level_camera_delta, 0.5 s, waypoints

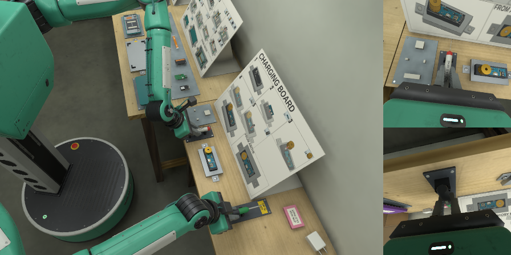R 145 848 227, 64 74 18, -26 -1 97, 15. L 32 846 533, 59 79 15, 23 1 -97, 13. Base. Camera 876, 1 84 54, 100 -2 0

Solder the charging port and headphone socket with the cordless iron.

R498473501500499503485 L499469495497499502487 B500500500
